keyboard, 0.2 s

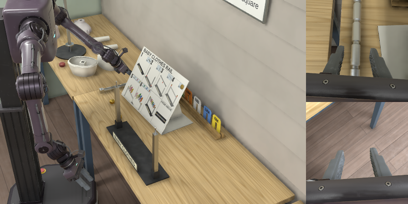R -273 1349 1362, 58 81 -9, -11 -3 -99, 44. L -125 1352 2285, 61 74 27, 41 0 -91, 44. Base. Camera 1430, 0 56 83, 100 0 0

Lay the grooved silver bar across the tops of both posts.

R> a46 r12 w4 q4 L> d9 f13 w3 q2 l1
